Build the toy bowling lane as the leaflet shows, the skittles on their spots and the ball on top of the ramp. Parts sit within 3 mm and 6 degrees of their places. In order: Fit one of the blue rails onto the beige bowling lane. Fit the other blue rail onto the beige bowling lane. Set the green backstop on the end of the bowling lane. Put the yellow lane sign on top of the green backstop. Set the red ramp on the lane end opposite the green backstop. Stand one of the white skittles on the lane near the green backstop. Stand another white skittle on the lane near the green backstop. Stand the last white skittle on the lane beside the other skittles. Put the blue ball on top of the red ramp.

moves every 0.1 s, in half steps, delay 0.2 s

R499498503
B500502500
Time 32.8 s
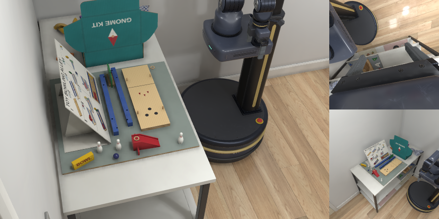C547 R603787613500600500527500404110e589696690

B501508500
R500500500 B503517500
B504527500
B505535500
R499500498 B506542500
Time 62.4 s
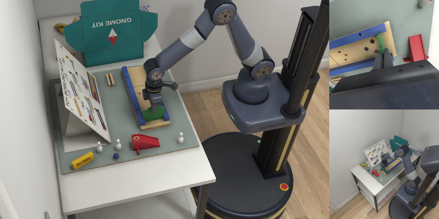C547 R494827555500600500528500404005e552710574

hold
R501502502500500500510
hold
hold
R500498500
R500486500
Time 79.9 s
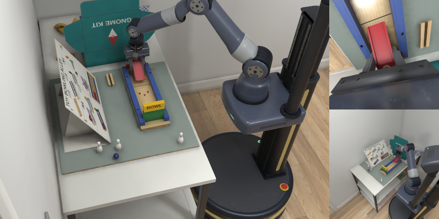C547 R472832628500600499404500473043e537723609

R502510499
R502508499
R503508501
R501510502
R500510500
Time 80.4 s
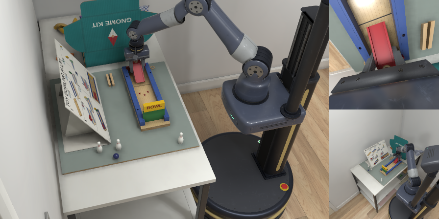C547 R471835627500600499404500473043e536725609

R502508499
R502508499
R503506501
hold
hold
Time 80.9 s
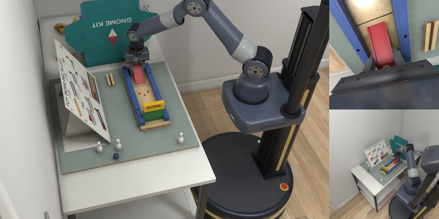C547 R471838628500600500404500473043e535726610

R502502499500500500510
hold
hold
hold
R502486499
R502466499500498500500
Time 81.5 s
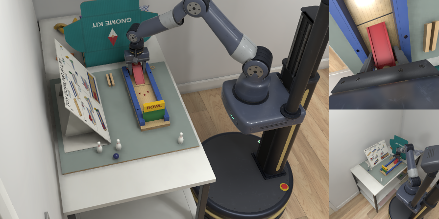C547 R471839627500600500404500473053e535727610

R502452495
R502450487500496500500
R504450470500490500500
R507446448499482498500
R507446427499476498466
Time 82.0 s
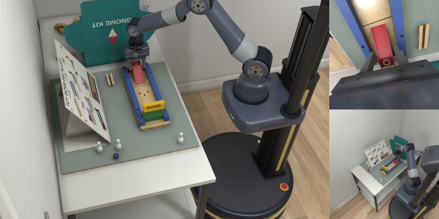C547 R472829625500600500405500470053e538722608

R509454410499470498500
R506466400499466498500
R501474394499464498500
R493480394500462500500
R483484395498460501500
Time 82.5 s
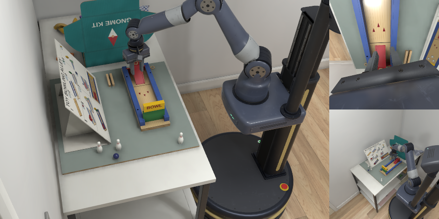C547 R473817603501600499416501446029e544715597

R474486396497458504500
R469490398497460506500
R469492398497460506500
R468490397499460507500
R470490397499460507500
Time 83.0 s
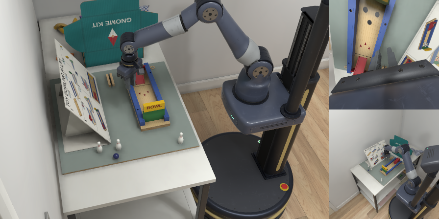C547 R467814574499600499442498419019e543715585

R474490396498460505500
R475492397500462504500
R474494396501462506500
R471498395501460506500
R469502398500460504500
